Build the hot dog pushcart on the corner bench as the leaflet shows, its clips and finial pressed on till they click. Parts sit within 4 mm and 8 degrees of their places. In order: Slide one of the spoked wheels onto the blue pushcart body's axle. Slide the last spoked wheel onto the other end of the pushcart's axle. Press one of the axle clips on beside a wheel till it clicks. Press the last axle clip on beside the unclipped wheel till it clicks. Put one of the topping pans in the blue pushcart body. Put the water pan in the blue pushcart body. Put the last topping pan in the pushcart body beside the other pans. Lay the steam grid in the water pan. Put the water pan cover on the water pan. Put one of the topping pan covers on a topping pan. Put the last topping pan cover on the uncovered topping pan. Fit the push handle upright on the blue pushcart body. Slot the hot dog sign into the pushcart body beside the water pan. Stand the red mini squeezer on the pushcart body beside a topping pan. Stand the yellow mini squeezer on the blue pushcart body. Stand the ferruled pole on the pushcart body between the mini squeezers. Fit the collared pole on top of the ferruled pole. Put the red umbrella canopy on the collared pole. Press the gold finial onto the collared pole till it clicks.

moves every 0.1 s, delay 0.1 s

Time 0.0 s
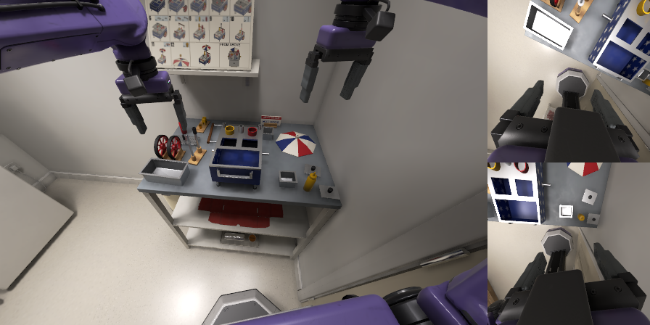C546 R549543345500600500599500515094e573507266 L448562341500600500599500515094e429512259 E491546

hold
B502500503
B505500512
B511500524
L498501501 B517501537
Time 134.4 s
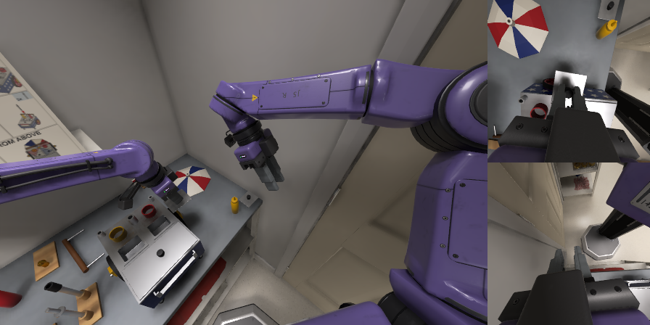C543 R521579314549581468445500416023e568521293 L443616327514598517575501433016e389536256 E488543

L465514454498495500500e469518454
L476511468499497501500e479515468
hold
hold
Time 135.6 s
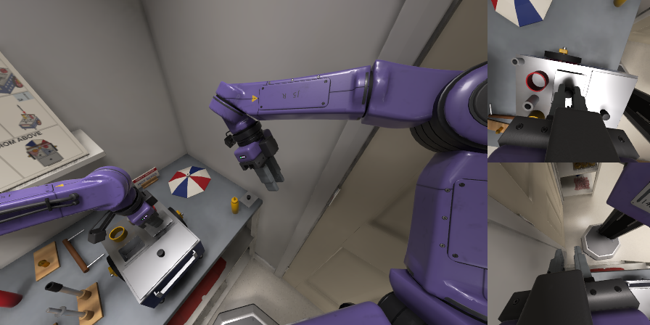C543 R522580314549581468445500416023e568521293 L432622313505599516578506438016e380540241 E488543

L500504500
L500502500
L502501500
L504500500
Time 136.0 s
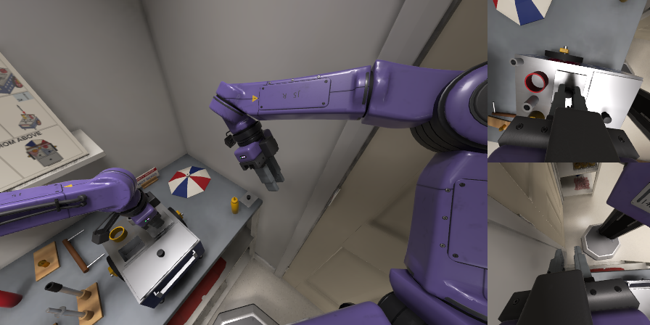C543 R522580314549581468445500416023e568521293 L432624313502599516578508438016e382538244 E488543

L504501500500500498500
L502501500500500495500
L499502500500500493500
L498502500500500492500
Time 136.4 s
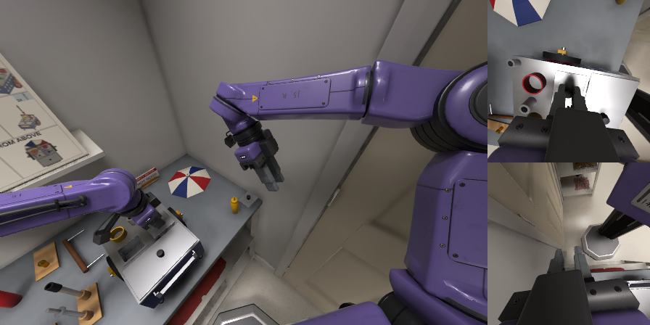C543 R522580314549581468445500416023e568521293 L433624313506599516578506438016e381539243 E488543

L498503500500500493500
L499504500
L499504500
hold
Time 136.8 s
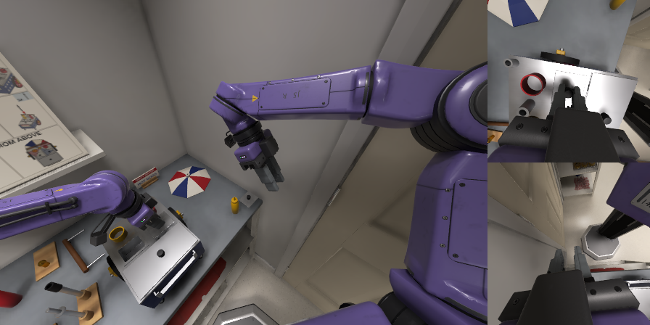C543 R522580314549581468445500416023e568521293 L432625313513598516578500438016e378543241 E488543

hold
hold
R502492494498487503500 L500500500500500500510
R504485488496474505500 L500498500500500500506
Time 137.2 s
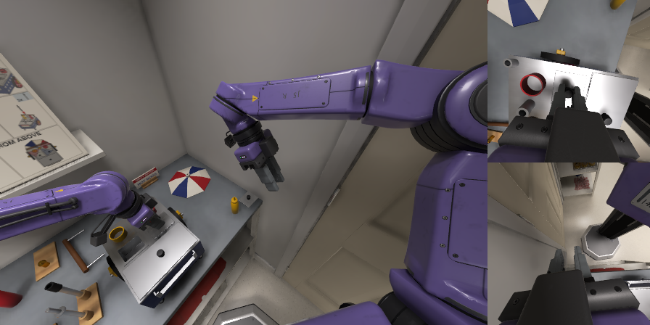C543 R522580314549581468446500416023e568521293 L432625313513598516578500438016e377543241 E488543

R505479483495465507500 L503485500
R505478481495464507500 L508472503e504492498
R505478480495464508500 L524474514502500499500
R505479482495464507500 L541486525502501498500
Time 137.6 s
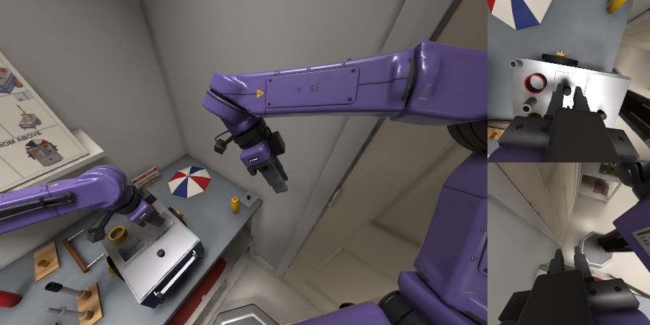C543 R523572309552584485485492402023e571516286 L434619314513598517578500438022e378541240 E488543

R505479483495463507500 L553496534503501497500
R505480484494463507500 L557500537503501497513e536488548
R503479482494464507500 L558500537504501497500e537493546
R502480481495466507500e524502486 L558500535504501496500e538497544
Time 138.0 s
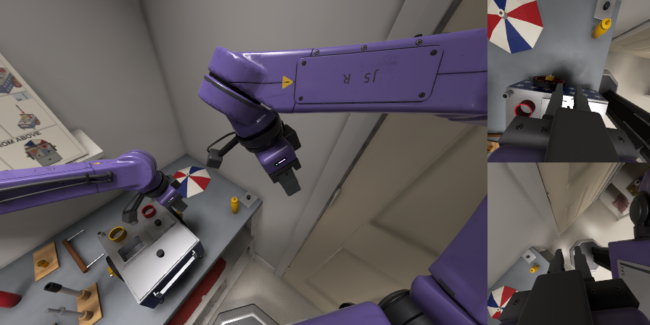C543 R525565302546589503531486406023e578513277 L452617325516597519578500437035e389535253 E488543

R501486486497477505500e518503493 L558500535504501496500e540500541
R501493494e509503499 L557503536504501496500e541504539
R501499500499497500500 L556509537504501496500e542509537
L554517536504501496500e543514536
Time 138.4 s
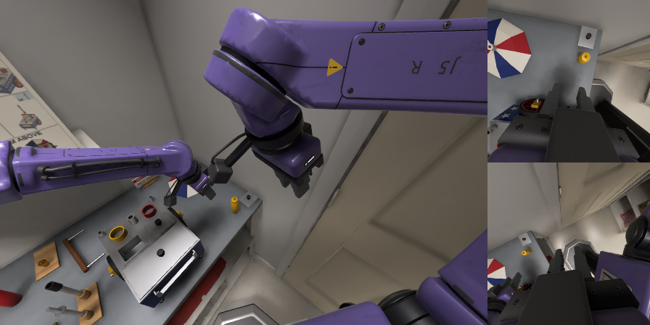C543 R525560298540591511556486418023e585514274 L472618338519595523577500436035e403535269 E488543

L551527533504501497500e542520534
L547535530505501497500e541525532
L543542527505500497500e539530529
L540546526504500497500
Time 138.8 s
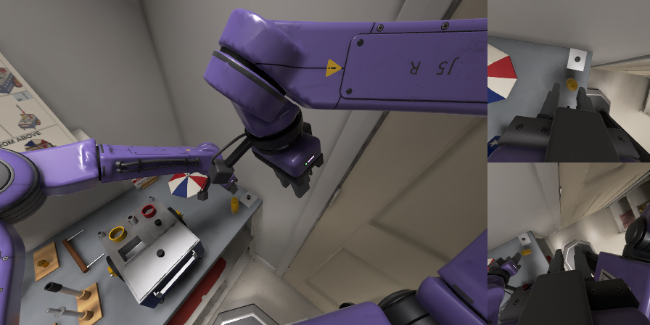C543 R525560298540591511556485418023e585514274 L490628349523594526576500435035e419541282 E488543

L538549525504501497500
L535548523504501497500
L524533515
L512516507
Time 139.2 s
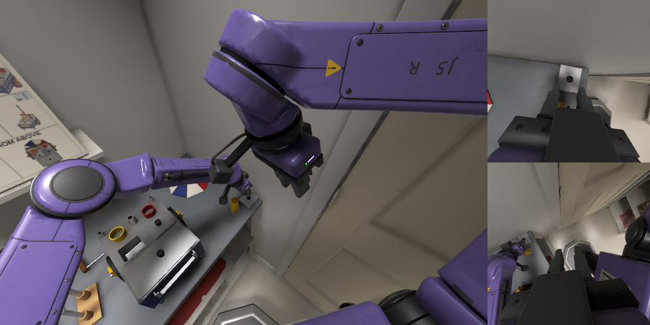C543 R525560298540591511556485418023e585514274 L504645357526592529575499434035e433554290 E488543

R499499499
hold
hold
R500500500
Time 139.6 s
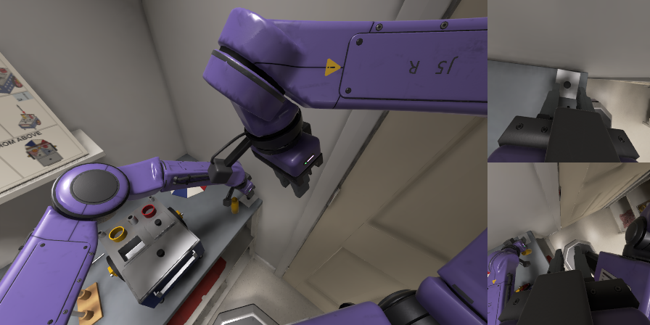C543 R525560298540591511556485418023e585514274 L506647359527591531575500434035e436558292 E488543

hold
R501500500 L500500501
L499500501
hold
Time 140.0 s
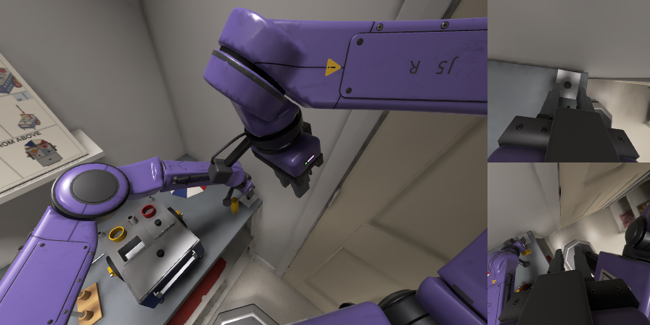C543 R525560298540591511556485418023e585514274 L506647359527591531576500434035e436558291 E488543

hold
L502512502
L504523504500501500500
L505529504
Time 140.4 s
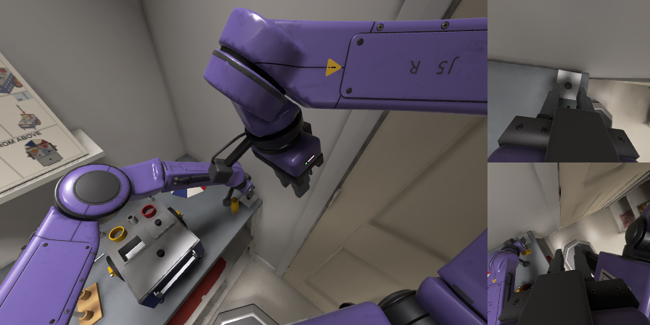C543 R525560298540591511556485418023e585514274 L506649359527591531575500434035e436558292 E488543

L504525504e506521504
L502519503
L502514502
R500500499
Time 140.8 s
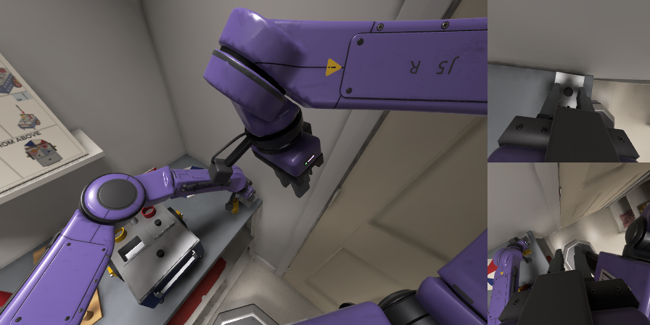C543 R525560298540591511556485418023e585514274 L507658361527591530575500434035e439566293 E488543

L501504500
hold
hold
hold
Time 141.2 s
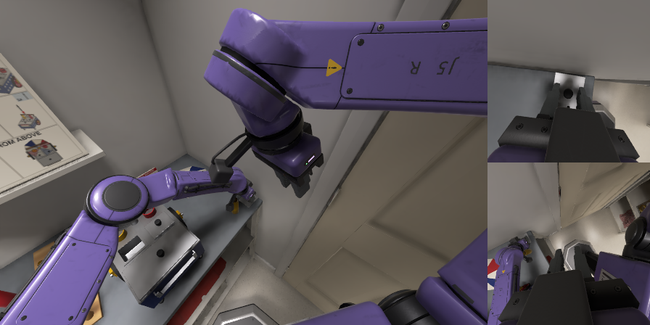C543 R525560298540591511556485418023e585514274 L507659361527591530575500434035e440568293 E488543

L500499500500500500465
R500500500
hold
hold
hold
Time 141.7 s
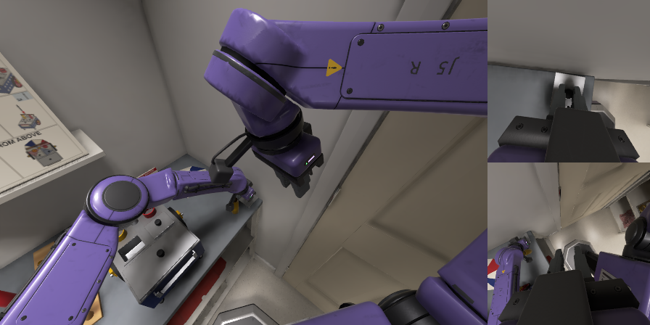C543 R525560298540591511556485418023e585514274 L507659361527591530575500434016e440568293 E488543

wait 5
L498479494500505500500
L497457488500510500500
L496441482500516500500e468469492
L495437478500520500500e465473490
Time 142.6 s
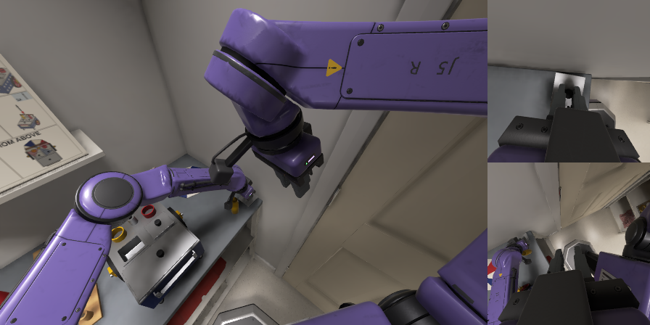C543 R525560298540591511556485418023e585514274 L507653359528591529571500430016e436563292 E488543

L495437476500523500500e464478489
L494436476499523500500e468480488
L495437475499523500500e471482487
L495437475499523500500e475484487
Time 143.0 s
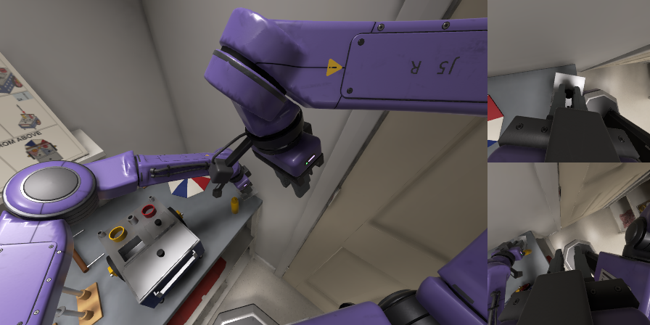C543 R525560298540591511556485418023e585514274 L505630351535591522551501414016e424554289 E488543

L495436475499524500500e479485487
L494436475499524500500e484486488
L493436475499524500500e488486489
L493437475500524500500e491486490
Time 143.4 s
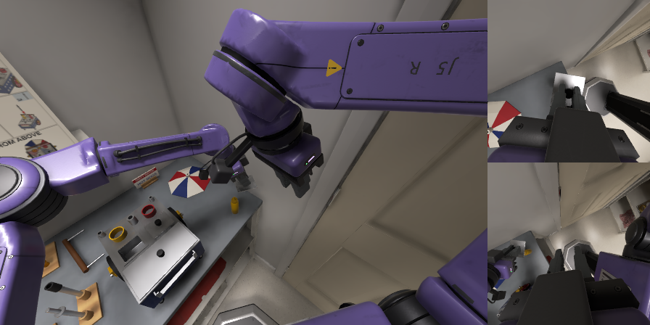C543 R525560298540591511556485418023e585514274 L503608343539591511525500403016e416548284 E488543

L493437475500524500500e495486491
L493437474500524500500e498485491
L489438472499526500500e500486492
L484442469499529500500e498487492
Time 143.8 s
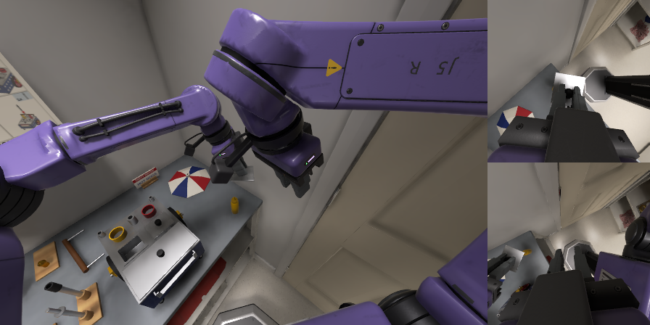C543 R525560298540591511556485418023e585514274 L500585334541591499497501400016e414543280 E488543

L472457465499533500500e489494491
L460472461499536500500e478500488
L450487458499538500500e470506486
L445495457499539500500e467508484
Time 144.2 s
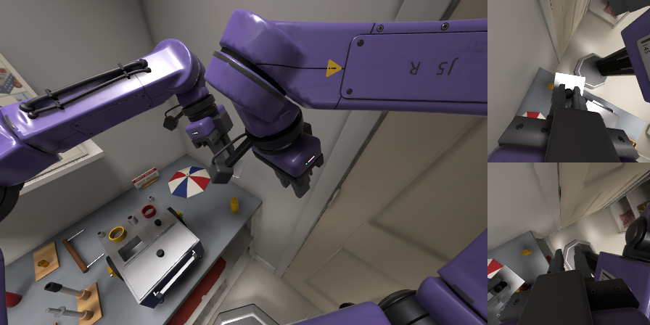C543 R525560298540591511556485418023e585514274 L491569322538591484460501409016e409540277 E488543

L443499457499539501500e468508482
L443502459499539501500e469507480
L445511465499538501500e471510482
L447523472499536501500e472515484
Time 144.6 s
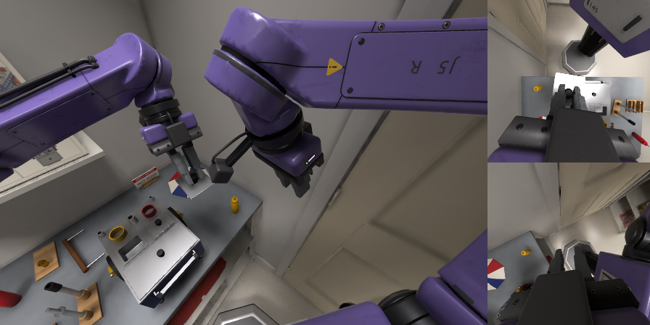C543 R525560298540591511556485418023e585514274 L471568307526591469422501437016e398543270 E488543

L449536481499536501500e475522488
L451544487500536500500e478522488
L453549491500535500500e480519487
L455551492500534501500e481514484
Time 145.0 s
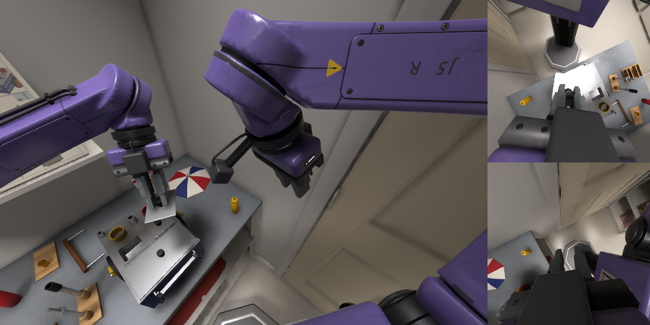C543 R525560298540591511556485418023e585514274 L453579299510591461403501476016e388550265 E488543

L455552492500533501500e482513483
L455552493500533501500e483514483
L455551494500532500500e483516482
L456551495500532500500e483521482
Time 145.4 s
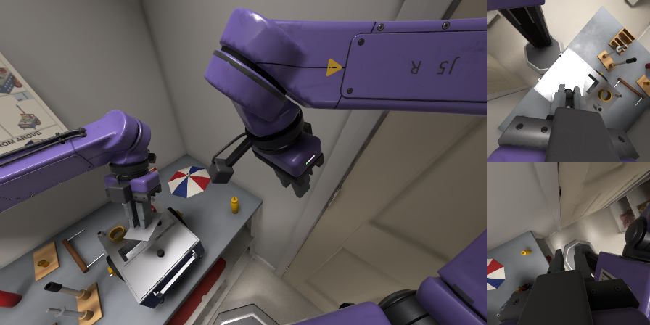C543 R525560298540591511556485418023e585514274 L437597296493591460402500518016e381555259 E488543

L456551495500532500500e483524480
L459549495500531501500
L472533496500521501500
L486516498
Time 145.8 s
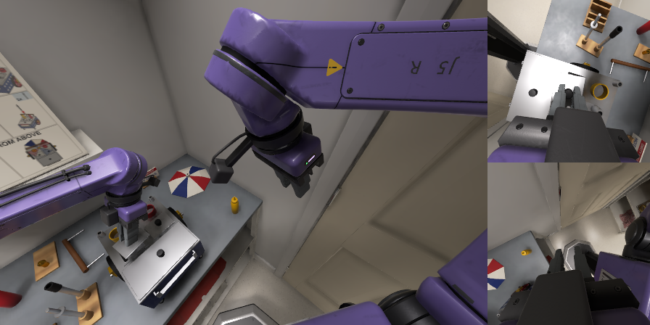C543 R525560298540591511556485418023e585514274 L421616294478591466416500555016e375564252 E488543

L497503500500503500500
hold
hold
hold
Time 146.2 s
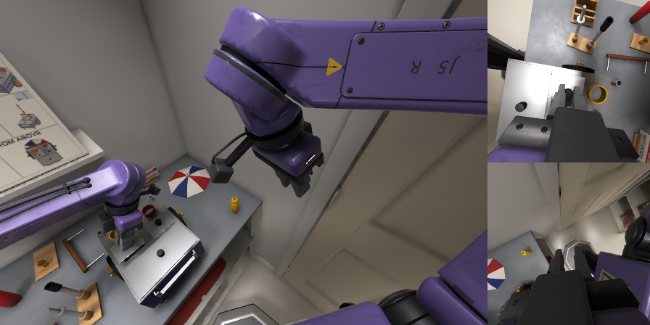C543 R525560298540591511556485418023e585514274 L417620294475591468422500562016e373567251 E488543

hold
L500501500502500500500
L500503500506500501500
L501506500508500502500
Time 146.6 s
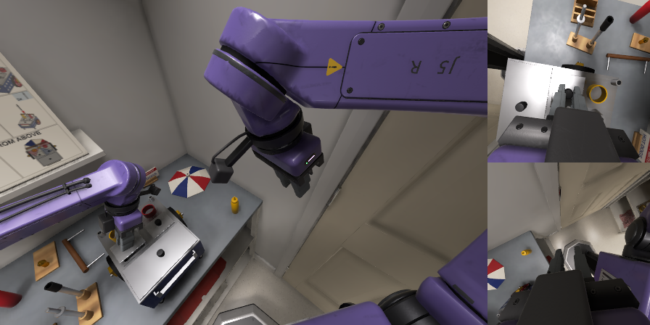C543 R525560298540591511556485418023e585514274 L417620294475592469422499562016e373567251 E488543

L501506500509500502500
L500506500507500501500
L500505500
L500504499
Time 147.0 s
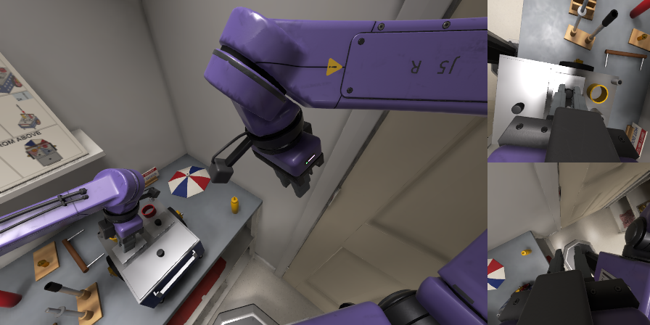C543 R525560298540591511556485418023e585514274 L417622294473594478422492562016e372569248 E488543

L500502498
L500501498
L500500497499500500500
L500501498496500499500
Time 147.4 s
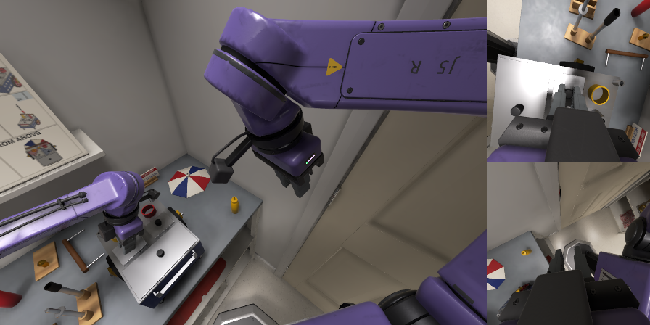C543 R525560298540591511556485418023e585514274 L417623293473594478422491562016e372570247 E488543

L500501499494500499500
L500502501492500498500
L500503502493500499500
L500503502495500499500
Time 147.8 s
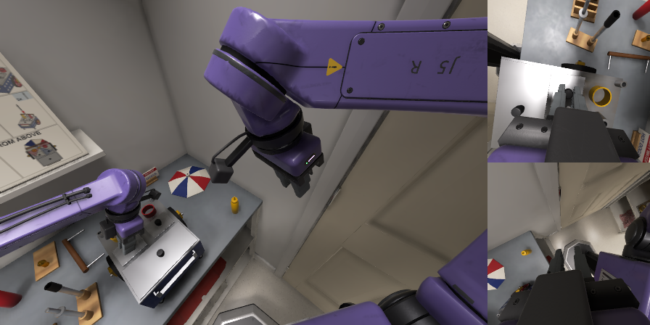C543 R525560298540591511556485418023e585514274 L417624293474592471422497562016e372569249 E488543

L500504502
hold
hold
hold
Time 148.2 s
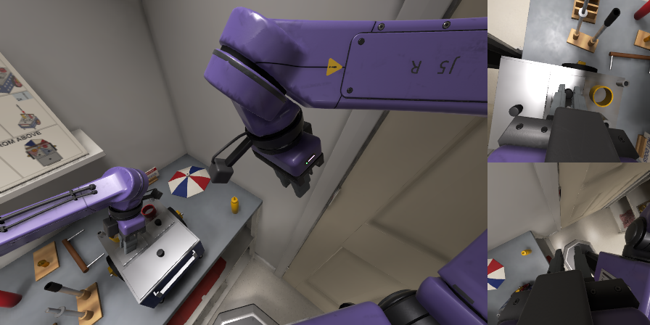C543 R525560298540591511556485418023e585514274 L417625294475592469422500562016e373569251 E488543

L500501500500500500510
L500501500500500500506
hold
hold
L501498500
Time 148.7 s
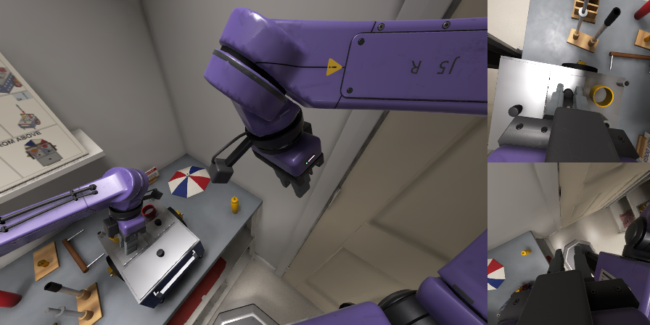C543 R525560298540591511556485418023e585514274 L417625294475591468422500562022e373570251 E488543

L502486502
L503469504
L503453504
L503444502e509455497
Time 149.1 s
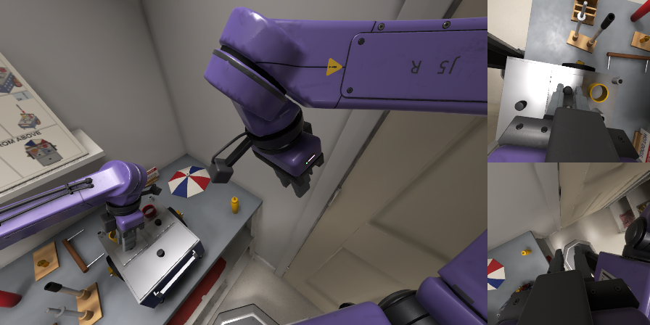C543 R525560298540591511556485418023e585514274 L418618295475592469422500562022e374567251 E488543

L502456501e508461495
L501475500
hold
L499499500
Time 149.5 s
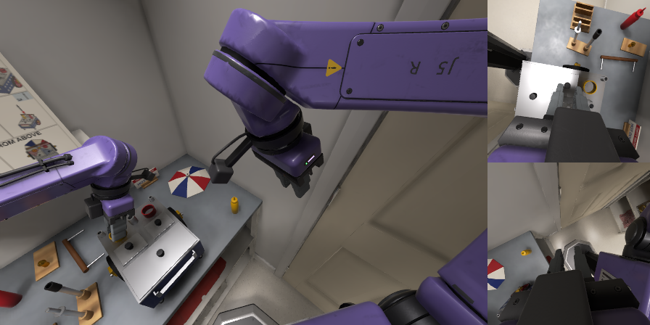C543 R525560298540591511556485418023e585514274 L418605295475592469422500562022e376554250 E488543

hold
hold
hold
B500500502
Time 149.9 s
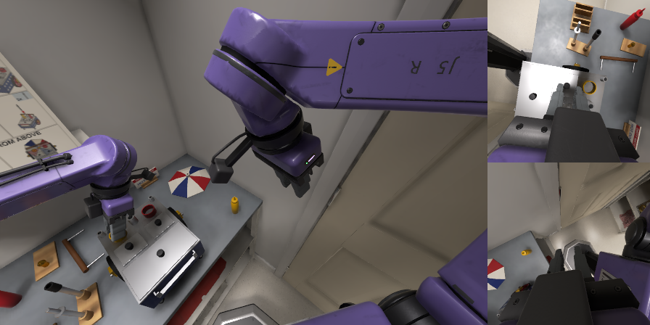C543 R525560298540591511556485418023e585514274 L418605295475592468422500562022e376554250 E488543

B500500512
B500500527
B500500542
L498500499 B500500555
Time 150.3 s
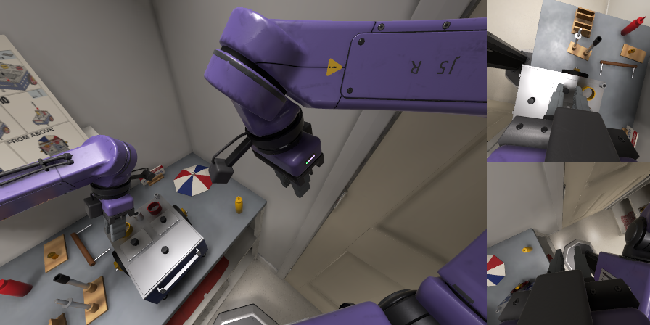C543 R525560298540591511556485418023e586514273 L418605295475591468422500562022e376554252 E488543

R498500499 L498500498 B500500564
L499500498500499500500 B500500570
R499500500 B500500571
L500500500 B500500569
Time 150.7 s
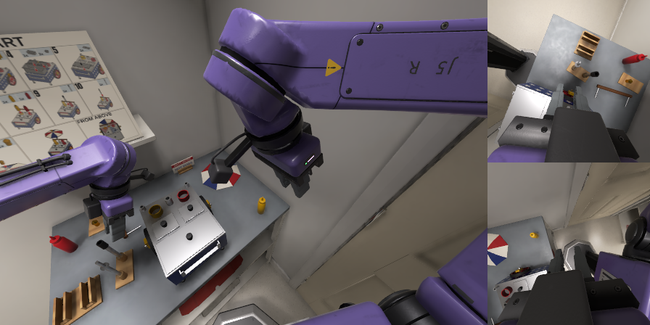C543 R525560298540591511556485418023e587514272 L418605295475591468421500562022e377554253 E488543

B500500563
B500500554
B500500541
B500500526
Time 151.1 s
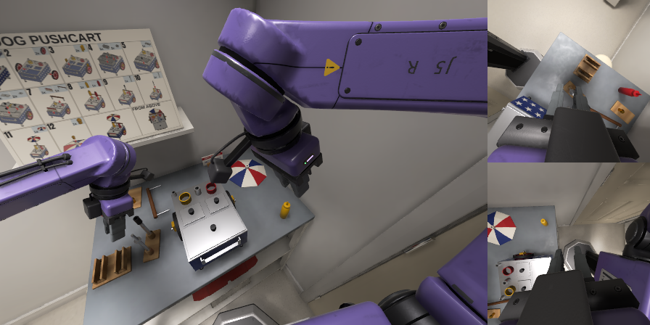C543 R525560298540591511556485418023e586514273 L418605295475591468421500561022e377554252 E488543

R502500500 L502499501 B500500511
R503500500 L502499501500501500500
L502500501
hold
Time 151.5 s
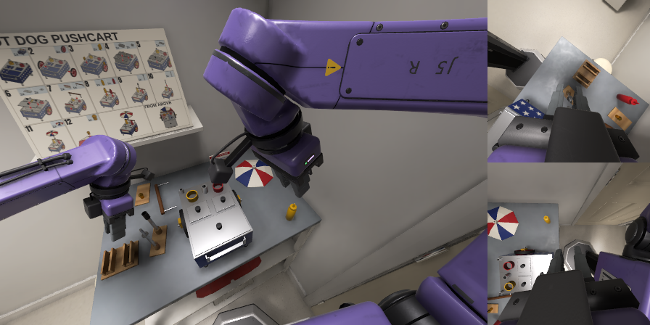C543 R525560298540591511556485418023e585514274 L418605295475592468421500562022e376554250 E488543

hold
hold
L491514514505496499503
L482528528510493498500
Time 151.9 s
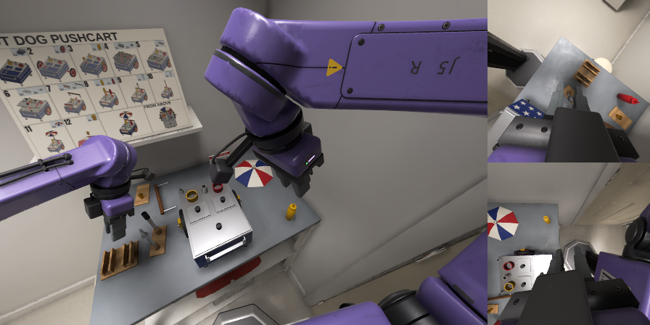C543 R525560298540591511556485418023e585514274 L418605295475592469421500562022e376554250 E488543

L473538539515490498500
L469539542518489500500
L469539542518483500500
L471538541517477499500
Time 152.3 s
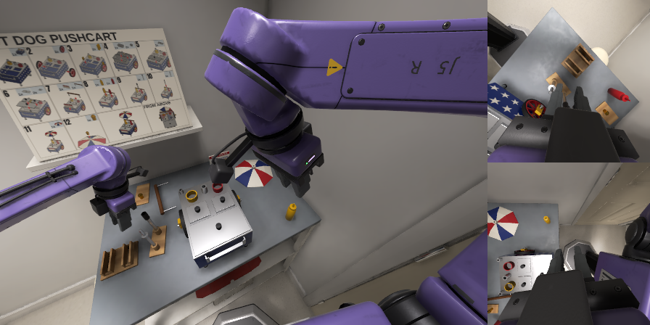C543 R525560298540591511556485418023e586514274 L409618308480596482414491551025e373564249 E488543

L476537543518473496500
L481537547520472494500e498523500
L487537551522474492500
L491536554523475491500
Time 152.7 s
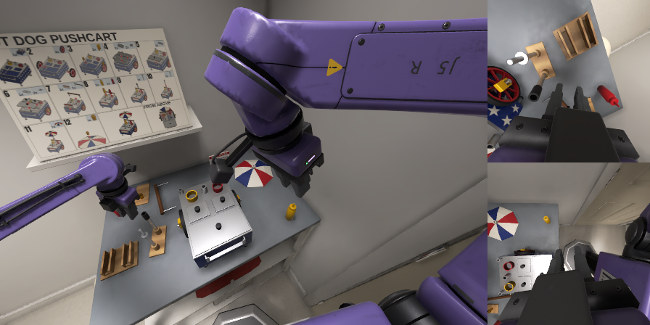C543 R525560298540591511556485418023e585514274 L401631324488599498402489518025e372572249 E488543

L494536554522476489500
L497535554520476487500
L498533554515476485500e510519518
L498528555511474484500e515521524
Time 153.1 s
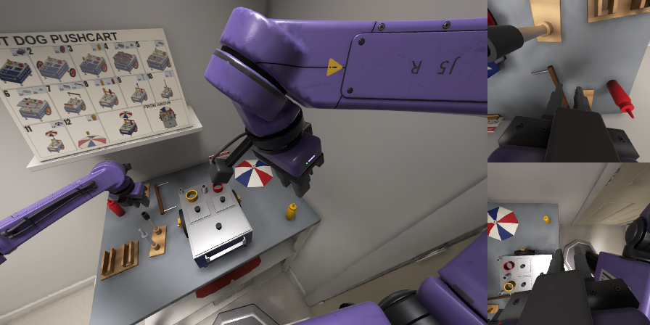C543 R525560298540591511556485418023e585514274 L399644344499598520401502487025e374579253 E488543

L495516555506472488500
L493503552501472493500
L495496536500480498500
hold
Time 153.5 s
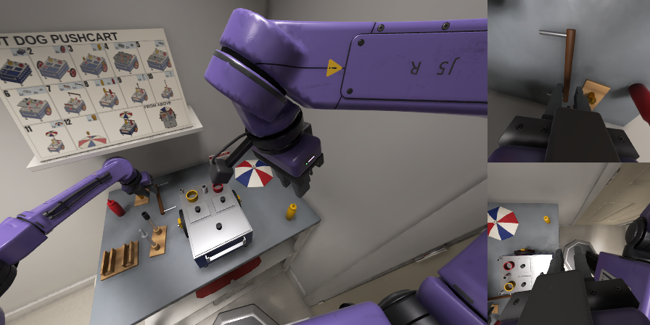C543 R525560298540591511556485418023e586514274 L398650362505597525412516456025e382584264 E488543

L499497505
L499498500501499500500
hold
L500503501
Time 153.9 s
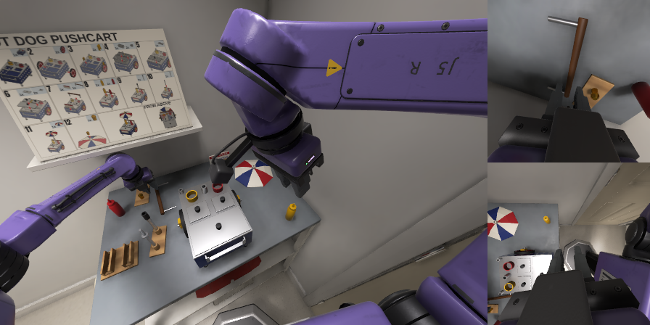C543 R525560298540591511556485418023e585514274 L397649365503596526414516451025e384583269 E488543

L501512503
L501523504
L501527504500499500500
L500526504
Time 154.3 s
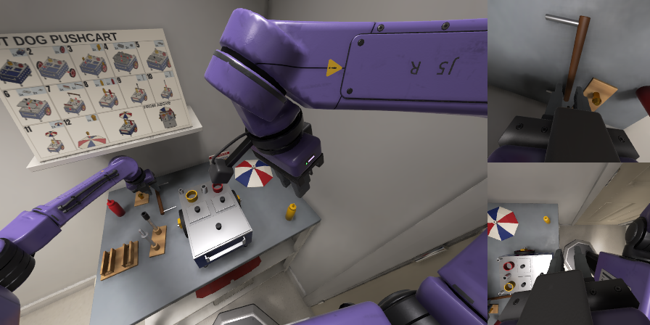C543 R525560298540591511556485418023e585514274 L397654366503597526414516451025e385585269 E488543

L500520503
L500514502500500500500
L500508501
hold
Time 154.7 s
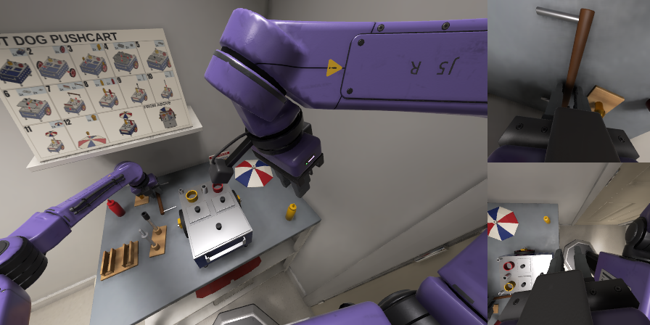C543 R525560298540591511556485418023e585514274 L397661367503597526415516450025e388588271 E488543

hold
hold
L500500500500500500475
hold
hold
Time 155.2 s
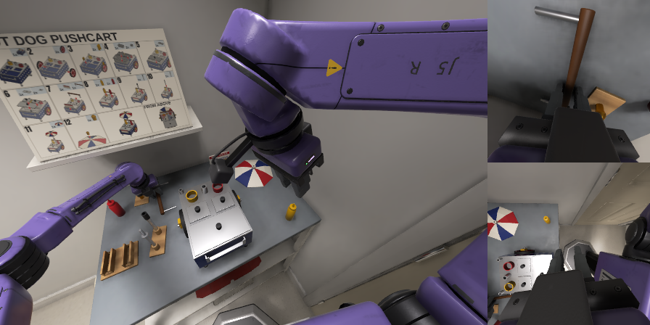C543 R525560298540591511556485418023e585514274 L397661367503597526415516450017e388588272 E488543

hold
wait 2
L505484497502505505500e493494495
L511468494504510511500e487486489
L518458490507516518500e484480487
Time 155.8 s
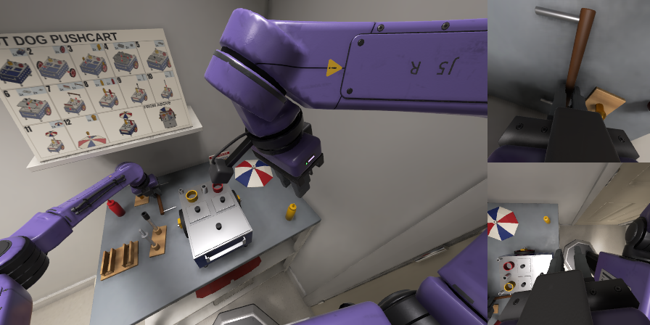C543 R525560298540591511556485418023e585514274 L398660367502596526414515452015e388588271 E488543

L523460487508519523500e486482486
L526465486510520525500e489484489
L528467487511520526500e491486490
L529468487511521526500
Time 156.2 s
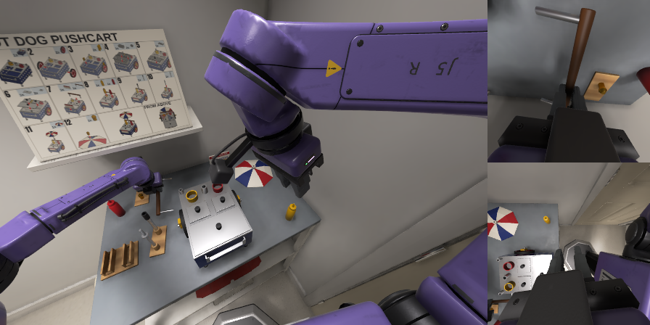C543 R525561298540591511556485418023e585514274 L405646363485591537404495472015e382581266 E488543

L531466486510521526500
L533463485508521526500
L536460485507522526500e502488503
L539458487507522527500
